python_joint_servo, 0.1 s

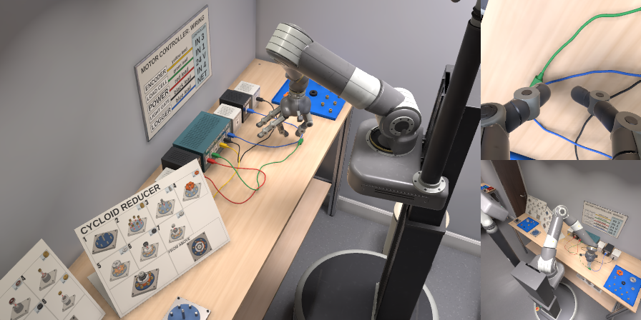R joints -18 54 -59 129 -89 -53 78, 408 -229 75, 4 -1 -100, 94 34 3, 24, tips 0 -25 176, 30 124 157, 0 22 178, -30 125 157. Torso joints 871. Camera 126 1300 1346, 23 -70 -68, -96 -30 -1
arm.servo_j([-0.308, 0.944, -1.026, 2.244, -1.546, -0.929, 1.358])
arm.gripper.move(0.024)
arm.move_thumb(0.000, -0.025, 0.176)
arm.move_index(0.030, 0.124, 0.157)
arm.move_middle(0.000, 0.022, 0.178)
arm.move_ring(-0.030, 0.125, 0.157)
torso.move(0.871)

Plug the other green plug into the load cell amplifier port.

arm.servo_j([-0.253, 0.973, -1.029, 2.234, -1.557, -0.952, 1.450])
arm.move_index(0.030, 0.124, 0.158)
arm.move_middle(0.000, 0.023, 0.178)
